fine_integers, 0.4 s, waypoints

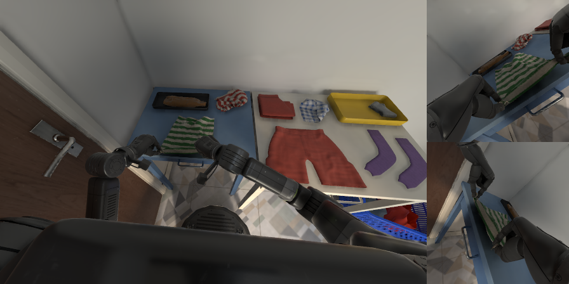R 360 80 842, 20 14 -97, 66 72 24, 0, tips 11 43 122, 18 50 123, 6 45 63, -10 43 56, -22 41 51. L 361 270 841, 23 -16 -96, -97 8 -24, 0, tips 15 -38 125, 17 -51 126, 6 -45 63, -10 -43 56, -22 -42 51. Base. Head 5 55. Camera 79 7 1373, 54 5 -84, 9 -100 0
35968,7966,84206,10915,27814,3160,0,1060,4274,12195,1835,5013,12333,629,4494,6294,-1003,4322,5618,-2176,4145,5100,36054,26958,84119,-20495,22603,-4192,0,1489,-3798,12502,1661,-5138,12561,638,-4475,6282,-1015,-4304,5590,-2206,-4212,5062,0,0,0,874,9576

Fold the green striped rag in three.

36156,7933,84109,10928,27825,3153,0,1642,5309,11796,1861,4122,11941,628,4491,6300,-1013,4331,5608,-2181,4194,5057,36058,27034,84135,-20496,22608,-4183,0,2021,-7678,10425,2499,-1509,10286,639,-4478,6274,-1025,-4306,5559,-2141,-4127,5130,-3,0,0,873,9573
